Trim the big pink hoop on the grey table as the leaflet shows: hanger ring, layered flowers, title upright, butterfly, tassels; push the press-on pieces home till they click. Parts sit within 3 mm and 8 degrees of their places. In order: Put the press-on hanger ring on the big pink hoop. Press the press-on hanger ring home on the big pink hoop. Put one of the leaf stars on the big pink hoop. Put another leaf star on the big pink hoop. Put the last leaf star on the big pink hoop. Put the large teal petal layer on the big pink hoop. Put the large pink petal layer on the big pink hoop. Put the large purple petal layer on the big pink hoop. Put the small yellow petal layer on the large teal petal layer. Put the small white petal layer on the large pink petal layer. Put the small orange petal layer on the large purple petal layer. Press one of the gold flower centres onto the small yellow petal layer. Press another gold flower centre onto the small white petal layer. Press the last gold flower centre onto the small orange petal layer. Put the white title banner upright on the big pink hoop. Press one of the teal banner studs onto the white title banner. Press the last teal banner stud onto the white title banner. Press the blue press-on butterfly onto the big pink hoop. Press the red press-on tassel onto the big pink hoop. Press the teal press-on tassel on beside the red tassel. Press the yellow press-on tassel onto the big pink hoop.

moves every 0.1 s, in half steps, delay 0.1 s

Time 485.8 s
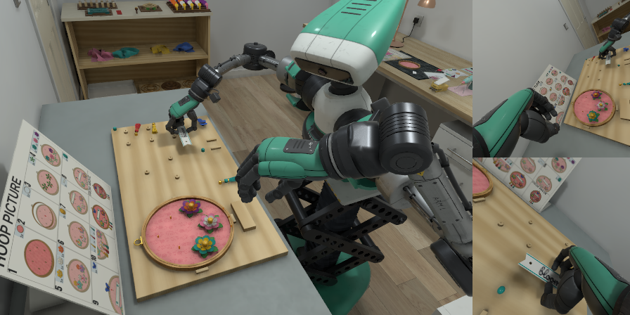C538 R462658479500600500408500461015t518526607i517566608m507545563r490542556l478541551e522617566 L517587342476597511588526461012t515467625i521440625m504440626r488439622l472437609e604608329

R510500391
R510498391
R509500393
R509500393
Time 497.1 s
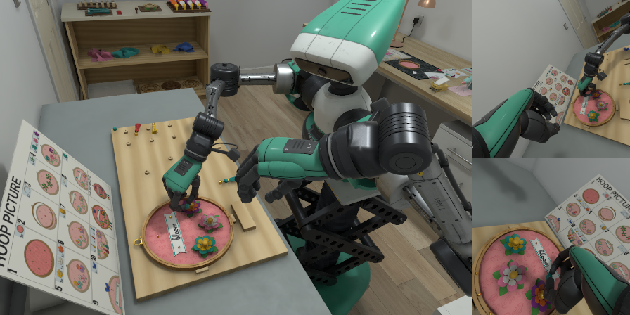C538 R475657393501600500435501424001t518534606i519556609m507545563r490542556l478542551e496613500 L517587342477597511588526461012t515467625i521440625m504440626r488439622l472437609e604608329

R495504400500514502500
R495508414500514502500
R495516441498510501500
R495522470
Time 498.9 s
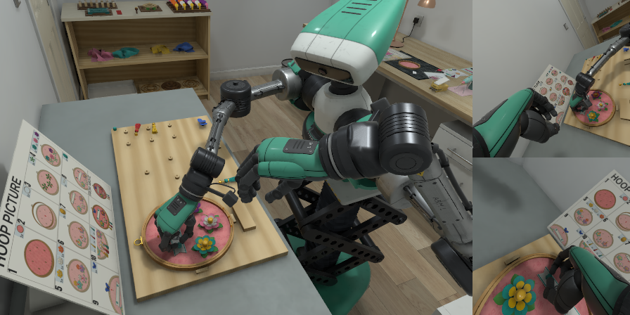C538 R474664370500600500427500431001t518535606i519556609m507545563r490542556l478542551e506616472 L517587341477597511588526461012t515467625i521440625m504440626r488439622l472437609e604608329

R502500500
hold
hold
hold
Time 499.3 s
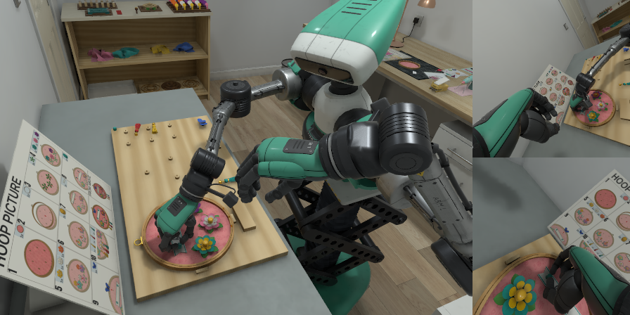C538 R474665370500600500427500431001t518534606i519556608m507545563r490543556l478542551e506616472 L517587341476597511588526461012t515467625i521440625m504440626r488439622l472437609e604608329

R500500500t500510495i502490493m500500501r500500501l500500501
R500504500t501515492i503485490
R500508500
R500512500t501512494i503488492m500501499r500500499l501500499
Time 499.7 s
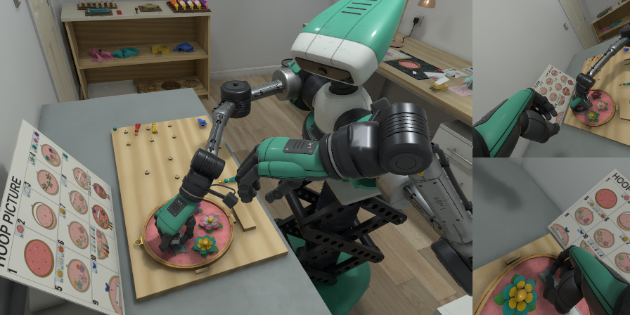C538 R474665370500600500427500431001t518534606i519556608m507545564r490543557l478542552e506616472 L517587342476597511588526461012t515467625i521440625m504440626r488439622l472437609e604608329

R500516502t501513494i502487492
R500520502t502514493i503486491
Rt502516492i504484490
hold
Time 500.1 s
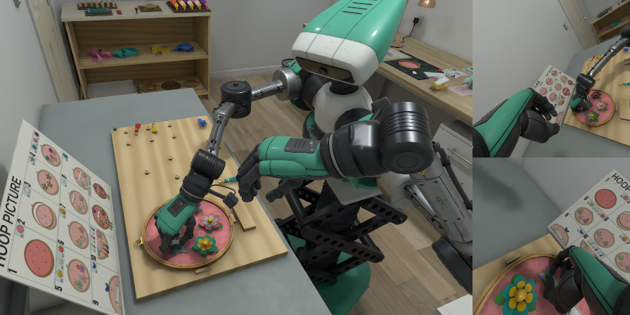C538 R474665370500600499427499431001t518534606i519556607m507545563r490543556l478542551e506616472 L517587342476597511588526461012t515467625i521440625m504440626r488439622l472437609e604608329

R500510500
R500500502
R501496502
R501494502
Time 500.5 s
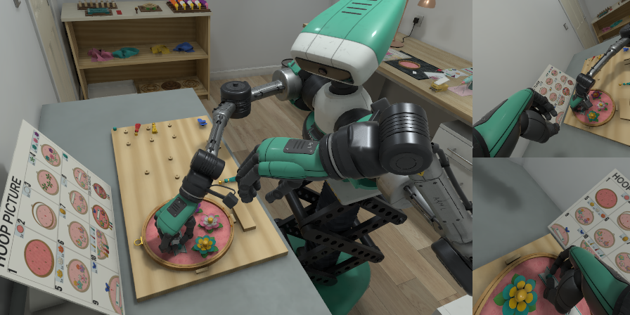C538 R474665370500600500428500431001t517534607i519556608m507545562r490543556l478542551e506617472 L517587341477597511588526461012t515467625i521440625m504440626r488439622l472437609e604608329

R502492500
Rt502512494i503488492
R500496500t501510494i502490493
Rt501508496i502492495
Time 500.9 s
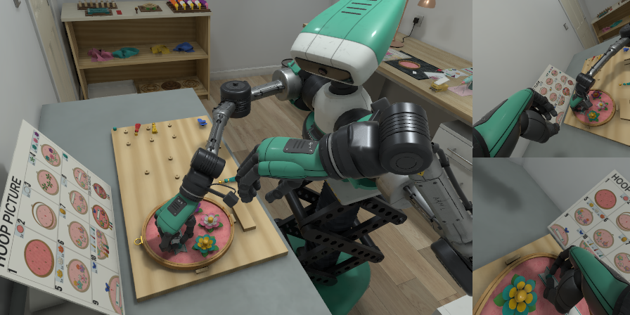C538 R474664370500600500427500431001t517534607i519555608m507545562r490543556l478542551e506616472 L517587342476597511588526461012t515467625i521440625m504440626r488439622l472437609e604608329

hold
hold
hold
R502502500t501507496i501493495
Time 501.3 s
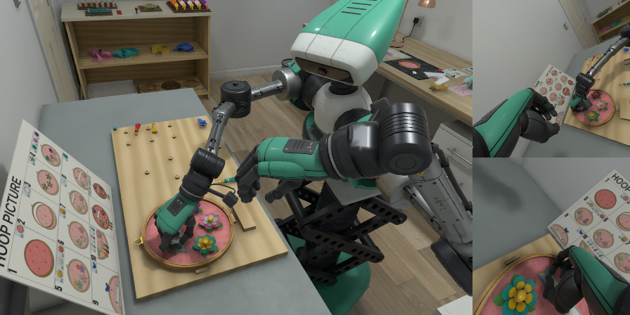C538 R474664370500600500427500431001t518534607i519556608m507545562r490543556l478542551e506616472 L517587342476597511588526461012t515467625i521440625m504440626r488439622l472437609e604608329

R500506500t500503498i500497498
R500504502t500499500i500501500
hold
R500498500t500498500i500502500
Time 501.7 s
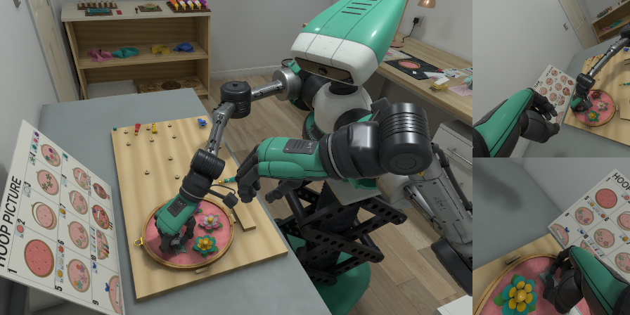C538 R474665370500600500427500431002t518534607i519556608m507545562r490543556l478542551e506616472 L517587341476597511588526461012t515467625i521440625m504440626r488439622l472437609e604608329

R500494500t500497500i500503500e500488500
R499478506500502500500t500495500i500505500m500500501e495482503
R492464516t500494501i499508500m500499505r500499502l500499501
R474466543500506500500t500497500m500499506r500498506l501498505
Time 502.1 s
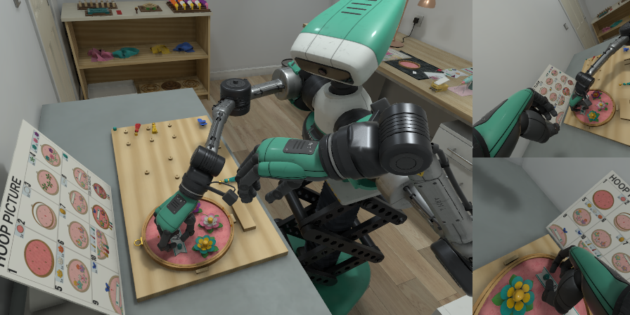C538 R474662371500600500427500432008t518530607i519560608m507545563r490543556l478542551e505614472 L517587341477597511588526461012t515467625i521440625m504440626r488439622l472437609e604608329

R457476571500508500500i498504499m500500506r500499505l500498504
R446488589500510500500m500500506r500499503l500499506
R443496593500510498500i499500500m500499505r500498503l500499504e472496575
R443498593500510498500m500499504r500498503l501499504e478494577
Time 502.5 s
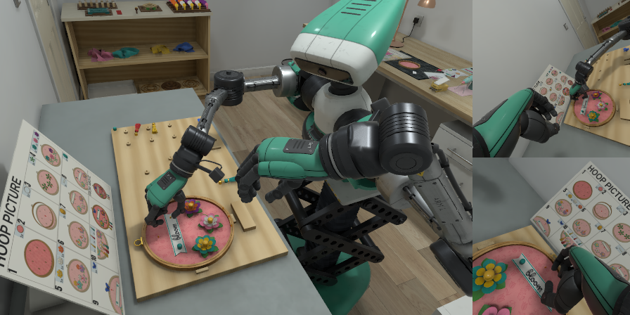C538 R464658386500600499423499436012t518528607i517566607m507544571r490541561l478540557e500613484 L517587342476597511588526461012t515467625i521440625m504440626r488439622l472437609e604608329

R443498593502512500500r500499503l501500502e484498577
R445500593502512500500e488502571
R445500593500510500500r500501501e492502570
R443500593500510498500r500501501e497502569
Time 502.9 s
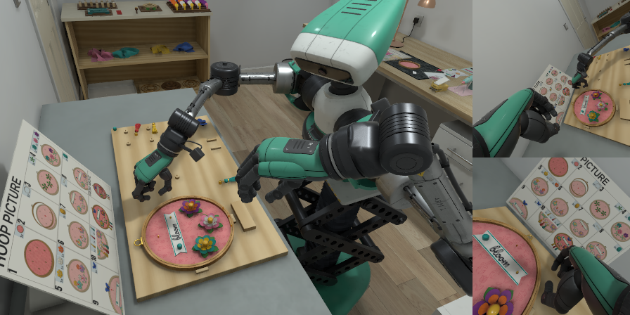C538 R452658406500600500418500443012t518528607i517566608m507544574r490539565l479539559e496613501 L517587341476597511588526461012t515467625i521440625m504440626r488439622l472437609e604608329

R443498593500512498500r500501501e500500564
R443498593500512500500e502502563
R444498591500510500500r500500501e505500559
R445500593502510500500
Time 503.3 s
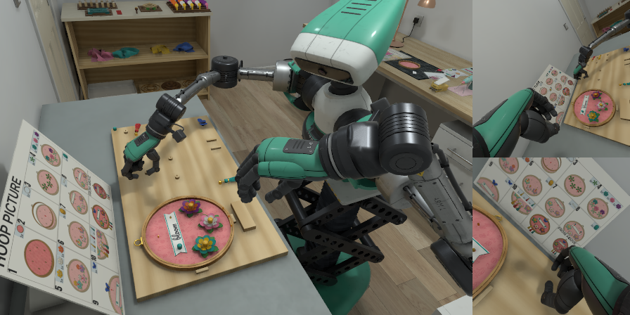C538 R440658426500600499413500450012t518528607i517566608m507544574r490540566l479539559e496613515 L517587341476597511588526461012t515467625i521440625m504440626r488439622l472437609e604608329

R443498593502512500500
R443498593500512500500
R443498593500510500500
R445498593500510500500e511498538
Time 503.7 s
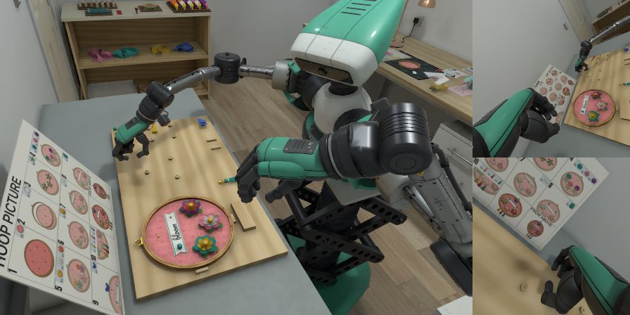C538 R428658446500600500410500457012t518528607i517566608m507544574r490540566l479539559e497614526 L517587342476597511588526461012t515467625i521440625m504440626r488439622l472437609e604608329

R445498593500510500500e508496531
R443498593500512500500e509498527
R443500593500512500500e507502520
R444498591500512500500e506500516
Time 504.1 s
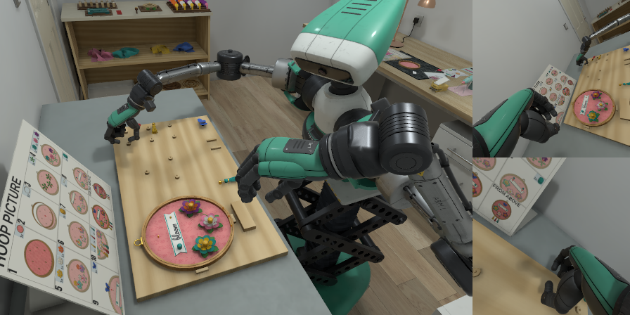C538 R416658466500600500406500465012t518528607i517566608m507544574r490540566l479539559e499614533 L517587342476597511588526461012t515467625i521440625m504440626r488439622l472437609e604608329

R445498593500510500500e504500509
R445500593501510502500e501502504
R446498589501512502500e499500496
R450504580500510500500e495502486
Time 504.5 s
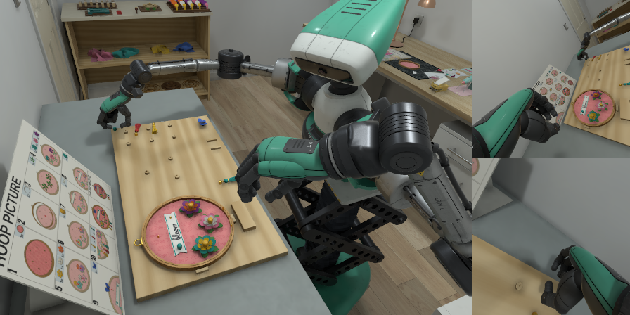C538 R404657486500600500404500472012t518528607i517566608m507544574r490540566l479539559e500614535 L517587342476597511588526461012t515467625i521440625m504440626r488439622l472437609e604608329

R458504566500508500500
R474512543
R486514521501502502500
R496510509
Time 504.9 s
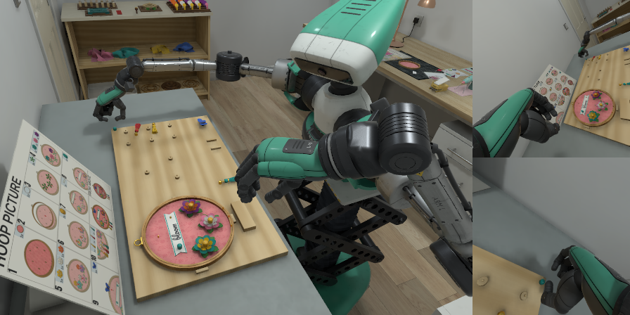C538 R396660497501600500403501476012t518528607i517566608m507544574r490540566l479539559e499614532 L516587342477597511588526461012t515467625i521440625m504440626r488439622l472437609e604608329

hold
R500500500500502500500
hold
hold
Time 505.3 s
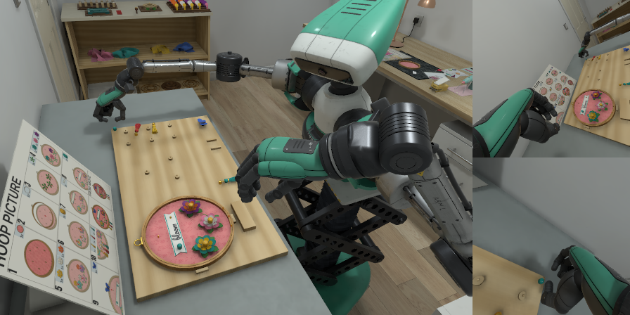C538 R396660498500600500403500477012t518528607i517566608m507544574r490540566l479539559e499615532 L517587342476597511588526461012t515467625i521440625m504440626r488439622l472437609e604608329

hold
R506516500
R511532497
R509536498
R502526499
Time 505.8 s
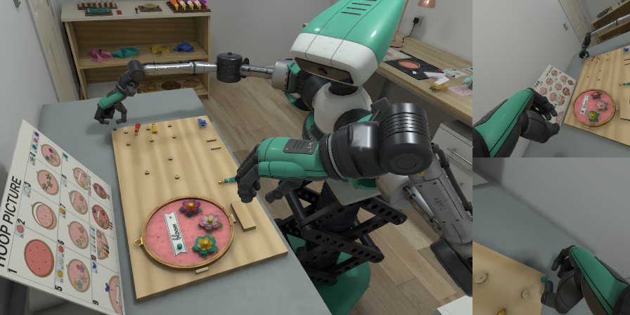C538 R397664498500600500403500478012t518528607i517566608m507544574r490540566l479539559e500617533 L517587342476597511588526461012t515467625i521440625m504440626r488439622l472437609e604608329

R500516500
R500510500
hold
hold
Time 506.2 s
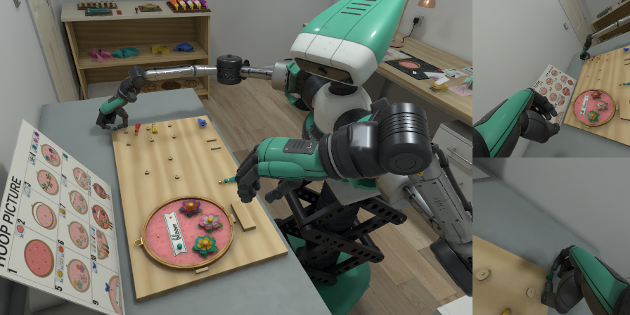C538 R397668498500600500403500477012t518528607i517566608m507544574r490540566l479539559e500618533 L517587342477597511588526461012t515467625i521440625m504440626r488439622l472437609e604608329

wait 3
Rt500505500i501495500
hold
Ri501495500
Ri500495500
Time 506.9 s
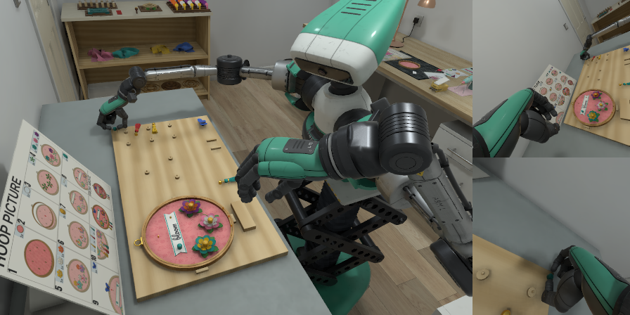C538 R397668498500600500403500477006t518531607i518562608m507544574r490540566l479539559e500618533 L517587342476597511588526461012t515467625i521440625m504440626r488439622l472437609e604608329

Rt499502500i500495500
Ri501495500
Rt500503499i501494499
Rt500500498i500498498
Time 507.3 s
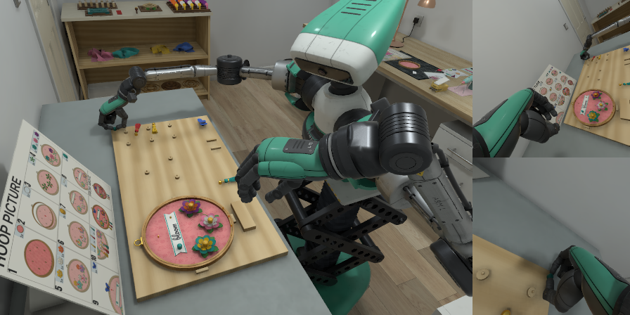C538 R397668498500600500403500477002t517533607i518557609m507544574r490540566l479539559e500618533 L517587342476597511588526461012t515467625i521440625m504440626r488439622l472437609e604608329

Rt501503497i500497497m500500498r500500498l500500498
Rt501506496i501495496m500500497r500500497
Rt501506498m500500497r500500497l501500497
Ri501493497m500500497r500500497
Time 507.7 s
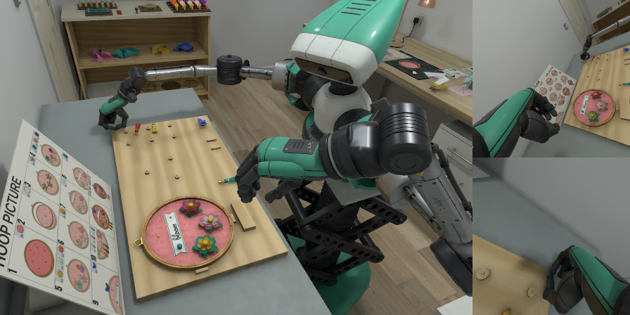C538 R397668498500600500403500477001t518534606i519556608m507544572r490540564l479539558e500618533 L517587342477597511588526461012t515467625i521440625m504440626r488439622l472437609e604608329

Rm500500497r500500497l501501498
Rm500500497r500500497l500500498
hold
R500488498t500506497m500500497r500500497l500500498
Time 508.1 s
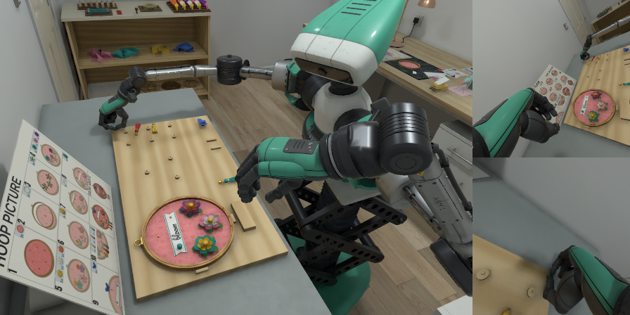C538 R397668498500600500403500477001t518534606i519556608m507544569r490540561l479540555e500618533 L517587342476597511588526461012t515467625i521440625m504440626r488439622l472437609e604608329

R502468499
R513452483m500500497r500501498l500501498
R532450455500504500500
R547462430500506500500m500501498r499501498l500501498e504478516
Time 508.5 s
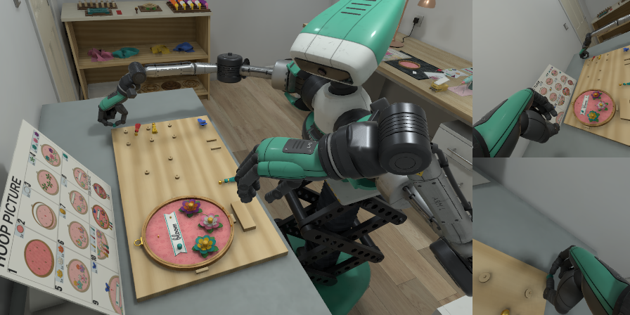C538 R398663496500600500403500477001t517534606i519556608m507544565r491540558l479540553e500616534 L516587342477597511588526461012t515467625i521440625m504440626r488439622l472437609e604608329

R557480416500506500500e502482509
R560496410500506498500e500490498
R561498406500506498500m500501499r500502499l500501499e495494486
R561500406500506498500e493496480
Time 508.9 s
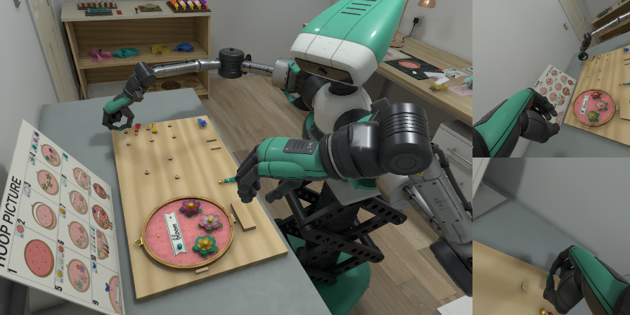C538 R409658479500600500402500482001t517534606i519556608m507545564r490541556l478541551e501613537 L517587341476597511588526461012t515467625i521440625m504440626r488439622l472437609e604608329

R561500406500506500500e490496475
R562500404498506500500e488496466
R563500407499506498500e488496460
R563498407500506498500e488496451
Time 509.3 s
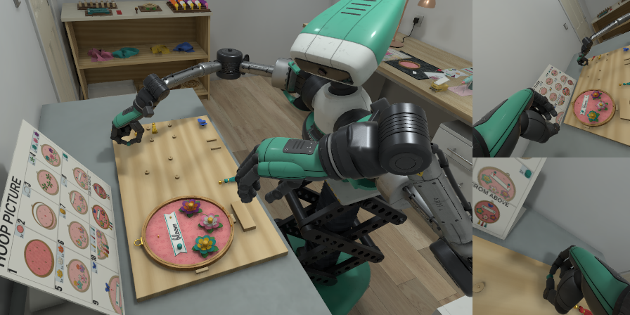C538 R422658459499600500401499487002t517534606i519556608m507546563r490543556l478542551e499612531 L517587342477597511588526461012t515467625i521440625m504440626r488439622l472437609e604608329

R563500407500506500500e487496445
R561500406500506500500e489496439
R561500408500506498500e490496433
R561500408500506498500e494496428
